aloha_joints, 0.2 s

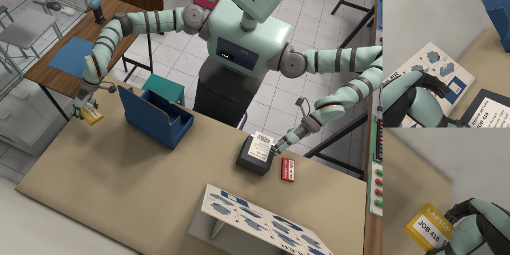R joints 77 72 -46 82 87 -87 69, 666 -388 98, 1 -1 -100, 96 -28 2, 53, tips 12 4 105, 18 69 106, 3 70 105. L joints 51 128 -35 132 114 -24 31, 463 300 170, 21 -22 -95, -93 25 -26, 53, tips 13 -7 104, 18 -72 106, 3 -72 105. Torso joints 156. Base. Camera 928 129 905, -45 -15 -88, -47 88 9
[0.882, 2.237, -0.610, 2.303, 1.989, -0.421, 0.546, 0.66, 0.013, -0.007, 0.104, 0.018, -0.072, 0.106, 0.003, -0.072, 0.105, 1.341, 1.260, -0.807, 1.425, 1.512, -1.522, 1.202, 0.66, 0.012, 0.004, 0.105, 0.018, 0.069, 0.106, 0.003, 0.070, 0.105, 0.156, 0.000, 0.000, 0.000]

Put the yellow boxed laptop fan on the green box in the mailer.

[0.879, 2.235, -0.608, 2.302, 1.986, -0.423, 0.549, 0.65, 0.012, -0.007, 0.104, 0.018, -0.073, 0.105, 0.003, -0.072, 0.105, 1.256, 1.422, -0.768, 1.674, 1.595, -1.520, 1.276, 0.48, 0.014, 0.015, 0.105, 0.018, 0.061, 0.105, 0.003, 0.067, 0.104, 0.156, 0.000, 0.000, 0.000]
